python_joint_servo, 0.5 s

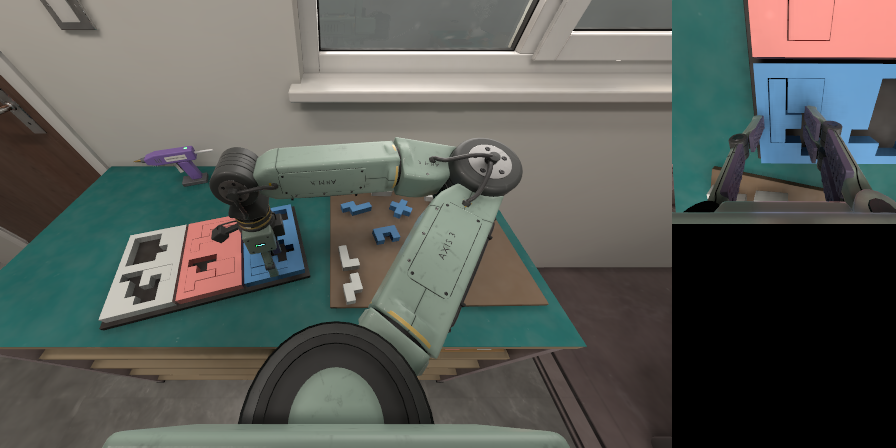R joints 42 102 -79 136 -73 88 -11, 510 154 51, -1 1 -100, 96 27 0, 51. Torso joints 592. Base. Head 0 50. Camera 233 0 517, 64 0 -77, 0 -100 0
arm.servo_j([0.739, 1.787, -1.374, 2.374, -1.274, 1.540, -0.194])
arm.gripper.move(0.051)
torso.move(0.592)
base.move(0.000, 0.000, 0.000)
head.move(0.001, 0.875)

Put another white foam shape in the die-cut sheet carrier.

arm.servo_j([0.819, 1.795, -1.305, 2.352, -1.220, 1.588, -0.263])
arm.gripper.move(0.054)
head.move(0.003, 0.873)
